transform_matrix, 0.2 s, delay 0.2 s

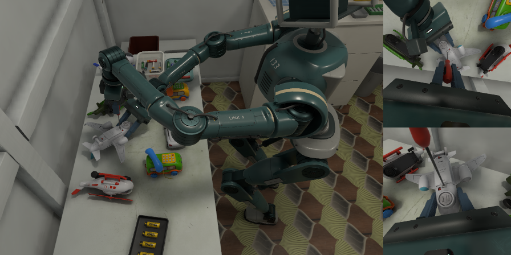R 623 230 792, 47 70 -54, 86 -51 8, 46. L 616 237 927, 14 5 -99, -26 97 2, 17. Base. Camera 216 783 1614, 15 -60 -79, -97 -24 0
right matrix: 0.213 0.857 0.470 0.623 0.499 -0.509 0.702 0.230 0.840 0.084 -0.536 0.792; gripper: 0.046
left matrix: -0.956 -0.257 0.139 0.616 -0.252 0.966 0.054 0.237 -0.149 0.017 -0.989 0.927; gripper: 0.017
base: 0.000 0.000 0.000

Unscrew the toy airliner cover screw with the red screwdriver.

right matrix: 0.210 0.858 0.470 0.623 0.494 -0.507 0.706 0.230 0.844 0.084 -0.530 0.795; gripper: 0.037
left matrix: -0.372 -0.917 0.141 0.614 -0.923 0.382 0.052 0.240 -0.102 -0.111 -0.989 0.922; gripper: 0.008
